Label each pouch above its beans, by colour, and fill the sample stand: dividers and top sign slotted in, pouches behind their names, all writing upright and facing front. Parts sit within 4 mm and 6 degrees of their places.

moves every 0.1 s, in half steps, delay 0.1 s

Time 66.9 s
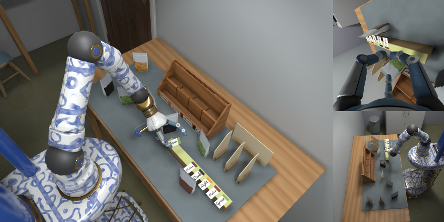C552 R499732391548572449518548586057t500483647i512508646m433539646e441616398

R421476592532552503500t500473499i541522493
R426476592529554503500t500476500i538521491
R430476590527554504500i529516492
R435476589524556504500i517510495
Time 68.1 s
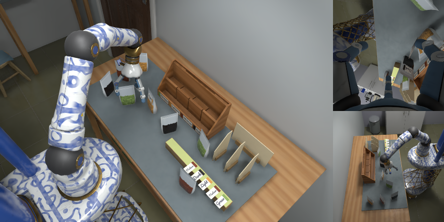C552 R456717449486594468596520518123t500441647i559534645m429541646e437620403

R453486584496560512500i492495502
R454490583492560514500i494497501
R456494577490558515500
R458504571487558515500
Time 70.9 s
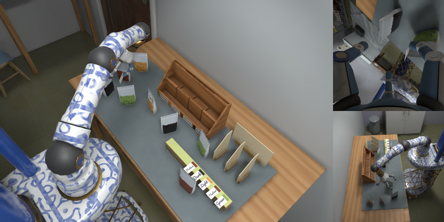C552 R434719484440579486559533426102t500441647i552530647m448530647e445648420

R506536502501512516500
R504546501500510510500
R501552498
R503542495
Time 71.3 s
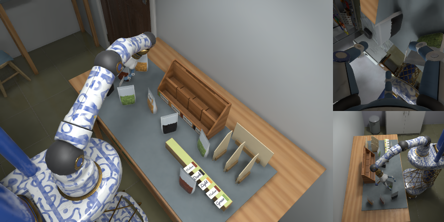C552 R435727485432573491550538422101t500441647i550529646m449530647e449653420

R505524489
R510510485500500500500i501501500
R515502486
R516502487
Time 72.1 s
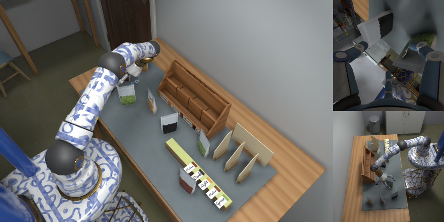C552 R440733480432573491550538422102t500441647i552530647m449530647e452652419

R505502486i499500500
R505502486
R505502489
R504502491
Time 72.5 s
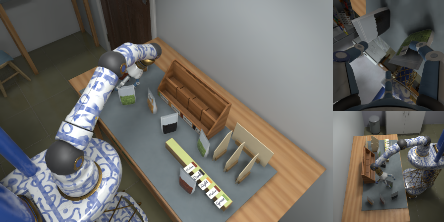C552 R441733477432573491550538422102t500441647i551530647m449530647e452650417

hold
R500500497500496500500
R500500497501488498500
R502500494501480496500
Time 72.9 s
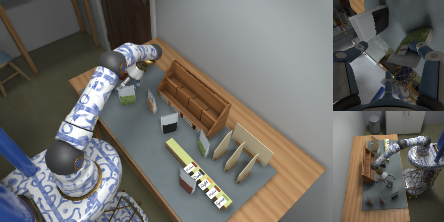C552 R441734476432573490552538424102t500441647i551530647m449530647e452650418

R503500492502472494500
R501500491502466494500
R502502490500462493500
R505502489500462493500i500500499
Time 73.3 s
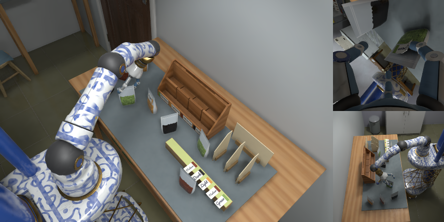C552 R442734474438575479567537435102t500441647i551530647m449530647e450653420

R504502491500464493500
R506502492500464493500
R507502490502462494500
R507502490503462492500
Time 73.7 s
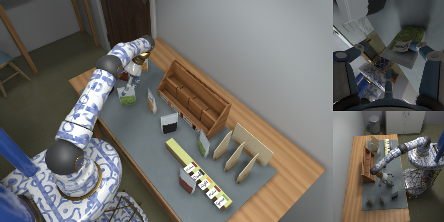C552 R443735471452579462586533460102t500441647i551530646m449530647e446660423

R507502490501464491500
R507502493500464493500
R510500492500464493500i500500501
R510500492500462493500
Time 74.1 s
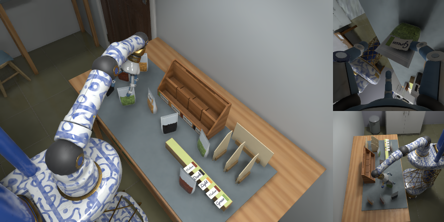C552 R446735469469582452595528486102t500441647i551530646m449530647e441661425

R510500492500462493500
R512502494503462492500i499499500
R513500495503464492500i499499500
R515498496500468493500
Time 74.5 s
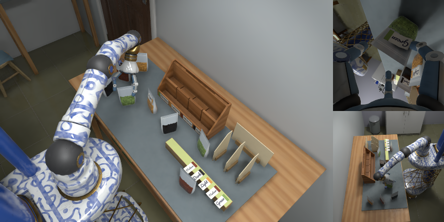C552 R449736468485583447597524510102t500441647i551530647m449530647e437660426

R513500499500472493500
R510500500501480496500
hold
hold
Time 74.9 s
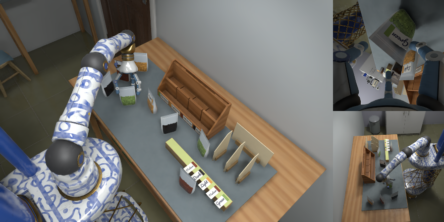C552 R452736467500584446593519530101t500441647i551529647m449530647e433658426

hold
R498500499
hold
hold
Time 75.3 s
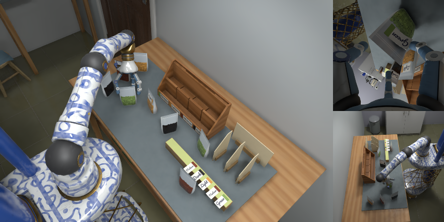C552 R452736467501584446593519531101t500441647i551529647m449530647e433658426

R505500496501486498500
R509500494501474496500i500501500
R509500494500470493500
R511500495500470493500i501501500
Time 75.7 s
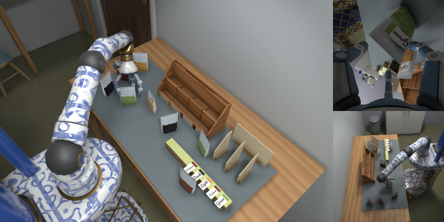C552 R453736466509584447589517542101t500441647i551529647m449530647e430654425

R511500495502468494500
R511500495502468494500
R509500494500470493500
R509500497500470493500
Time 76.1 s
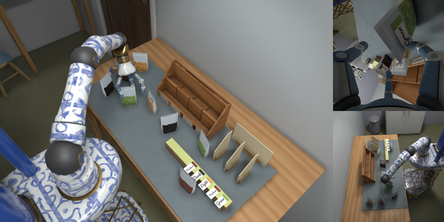C552 R456736465523584451579513560102t500441647i551530647m449530647e426649424

R508498499502470494500i500499500
R507498500502470494500
R508498503502468494500
R508500503500472493500
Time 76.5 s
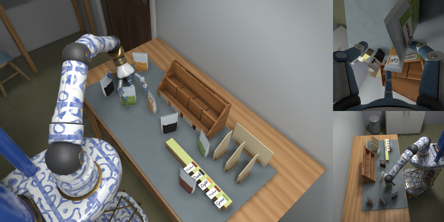C552 R458736465539583460562509578102t500441647i552529647m449530647e421642421

R503498502501482496500
R502500501501494498500
hold
hold
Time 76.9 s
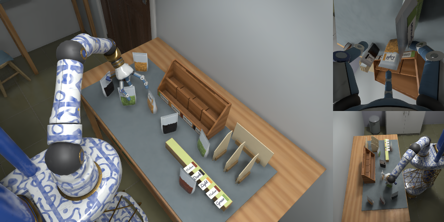C552 R459736466546582465553507585102t500441647i552529647m449530647e419641421

R498498513505502503500t500502500i498499500m502499500
R497500525509506509500t500508500i493496500m507496500
R490508518518512520500t500511500i490494500m510494500
R481514506528516529500t500510500i490494500m510494500
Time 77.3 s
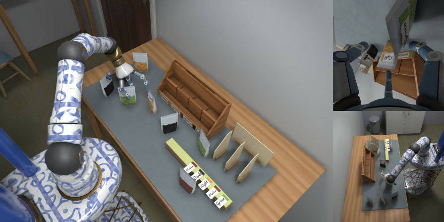C552 R459737469541585467555505583094t500446647i548527647m452528647e422640420

R474516502536520535500i490494500m510494500
R472520502540522537500t500504500i489494500m510494500
R474520502536520535500t500507500i489494500m510494500
R478516500530518531500t500512500i489494500m511494500
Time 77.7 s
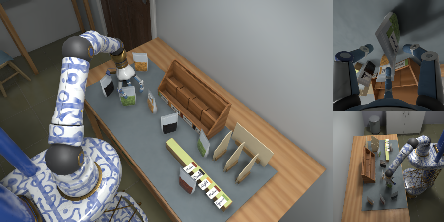C552 R452741471514598488567500575070t500454647i536520647m464521647e431630413

R486510500521512522500t500512500i489494500m511494500
R493506500514506512500t500513500i489494500m511494500
Rt500513500i489494500m511494500
Rt500513500i490494500m510494500
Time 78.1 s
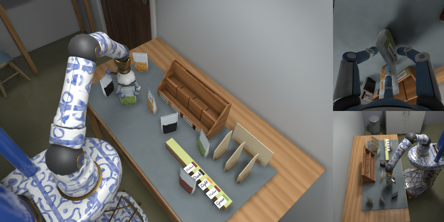C552 R449743471500600501572499569041t500469647i524513647m476514647e436627410

Rt500512500i495497500m505497500
Rt500506500i496498500m504497500
Rt500503499i495498498m504498498
Rt500505496i490494495m510495495
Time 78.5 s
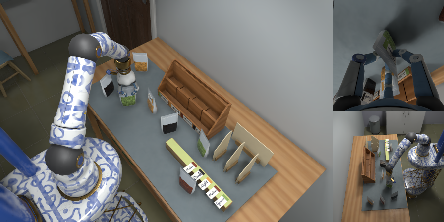C552 R449743471500600501572499569023t500481647i517510647m483510647e436627410

Rt500508495i487492493m512493493
Rt500506497i489494494m510495495
Rt500508497i485491492m512495494
Rt500511495i481489489m515495492
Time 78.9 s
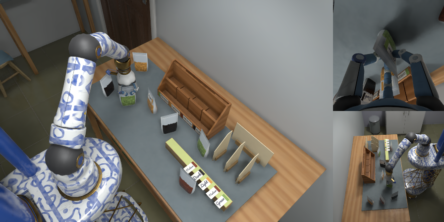C552 R449743471500600501572499569015t500484645i515509646m488504644e436627410

Rt500510495
Rt500508496i483489490m512498494
Rt500505498i485489492m509503498
Rt500503499i488489493m507506499
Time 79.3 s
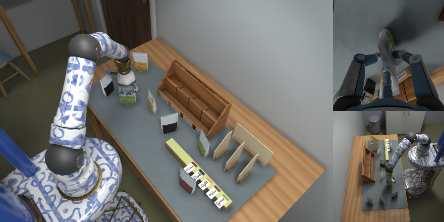C552 R449743471500600501572499569010t500487643i514510646m490499642e436627410

Rt500502499i491492495m505504499
Rt500501499i497497498m502501499
Rt500500499i500501500m499500500
Rt500499500i500501500
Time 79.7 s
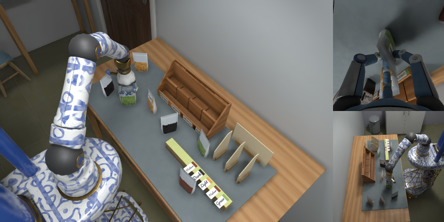C552 R449743471500600501572499569012t500486644i515510647m490499642e436627410

Rt500498500i501501500m498501500
Rt500497500i502501499m497502500
Rt500493500i505502499m492506501
Rt500491502i506502500m490509503
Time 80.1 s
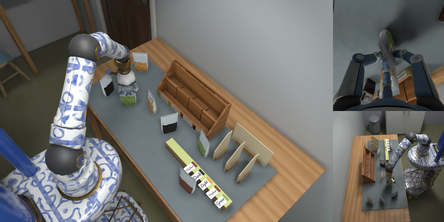C552 R449743471500600501572499569016t500484644i517512646m488500642e436627410

Rm491510503
Rt500495502m494508503
Rt500497501m497506502
Rt500498501i501500500
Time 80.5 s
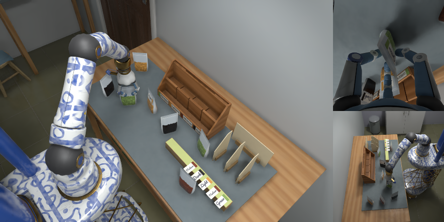C552 R449743471500600501572499569032t500476646i522513647m479510645e436627410

Rm499502501
hold
hold
R500476497t500502499i498498499m502499499
R499452494499500502500t500508497i490494496m510494496
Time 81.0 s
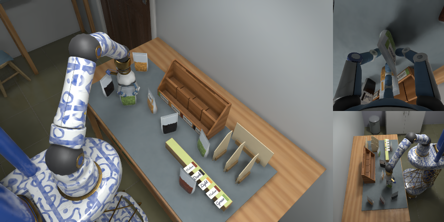C552 R449743471500600501572499569036t500474647i523513647m478513647e436626409

R500438493t500502499i498498499m503498499
R505438493t500508498i490494496m510494496
R516446474500500500500t500498502i503502502m496502502
R530460450t500502500i497498499m503498499
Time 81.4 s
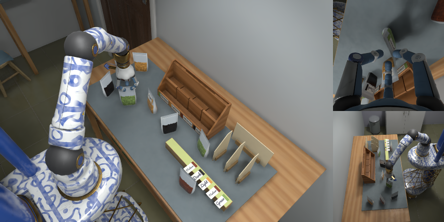C552 R449731470500600501572500569024t500479645i517510644m483509644e435621405

R548472424t500496502i505503503m494503503
R560480403
R565488389t500497501
R566494388
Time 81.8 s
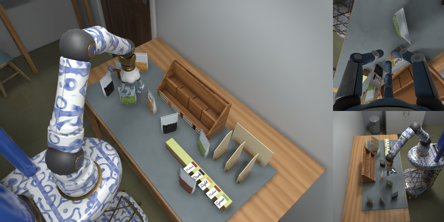C552 R461724452500600502572499569028t500478646i519511646m481511646e439609389

R566498388m499501500
R567498386
R567500386
R566500388
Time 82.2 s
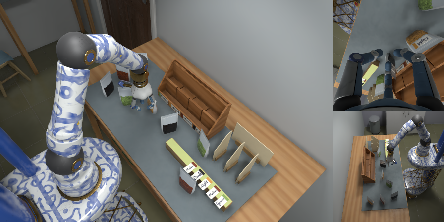C552 R475724427500600502572499570030t500477646i520511647m480512646e443603376

R566500388497500500500
R566500388
R566502388
R567502386
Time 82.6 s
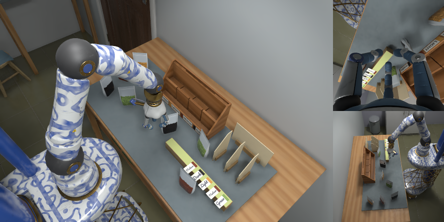C552 R488724406499600502572499570030t500476646i520511647m479512646e446602369

R568502389
R567502390497500500500
R570506390
R570510393
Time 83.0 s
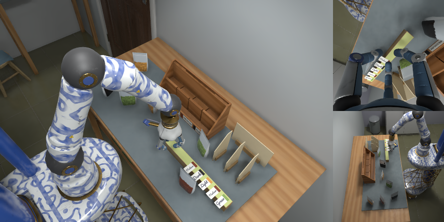C552 R505725378499600501572500570030t500476646i520511647m479512646e454602359

R565512407
R555512424
R538512449498500496500
R523508470
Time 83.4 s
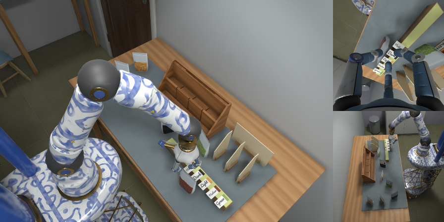C552 R518727359499600501572500570030t500476646i520511647m479512646e463606354

R511502488
R504500498500500500500
hold
hold
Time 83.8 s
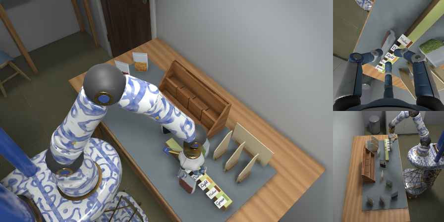C552 R520728357500600501572500570030t500476646i520511647m479512646e464607353

hold
R500516500500498500500t500505500i496498500m504498500
R500532500
R500538500499498502500t500505500i495498500m504498500
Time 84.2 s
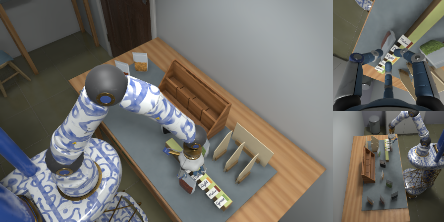C552 R520731357500600501571500570025t500480647i518510647m482511646e466608353

R498532499t500505500i495497500m504498500
R500518500t500505500i496497500m504498500
Rt500505500i495497500m504498500
Rt500505500i495497500m504497500
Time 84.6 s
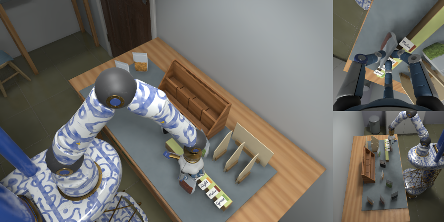C552 R520736357499600500571501571015t500485647i513507647m485509647e469610354

Rt500505500i495497500m504497500
Rt500505500i495497500m504497500
Rt500505500i495497500m504498500
Rt500500499i499500499m505497500
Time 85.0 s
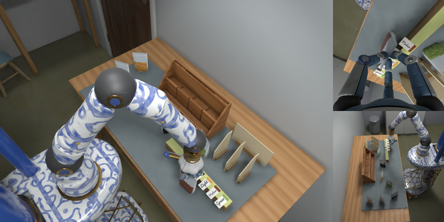C552 R520736357499600500571501571005t500490647i508505648m489506647e469610354

Rm505497500
Rt500499499m506496499
Rt500504499i496497498m503498498
Rt500509497i490493495m506496495
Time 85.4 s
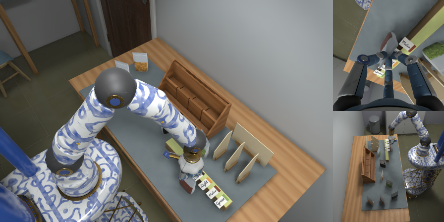C552 R520736357499600500571501571003t500488647i508505647m494504647e469610354

Rt500513494i485491492m511493492
Rt500513493i486491491m512492491
Rt500512494
R500496500i488491492m513492491
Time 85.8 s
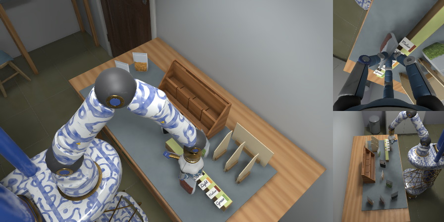C552 R520736357499600500571501571000t500491646i505504646m494504646e469610354

R496482502500502500500t500511494i487491491
R489470509500504500500
R464470526497508500500
R442476548496510502500
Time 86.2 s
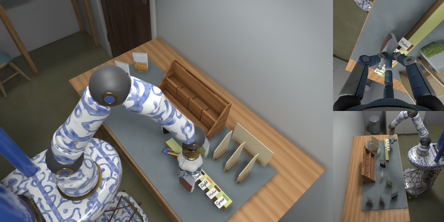C552 R516731359499600499573501568000t500491646i505504646m494504646e464607355

R421482572498512503500
R412488587499512502500
R411492599500512500500
R414496606502512501500
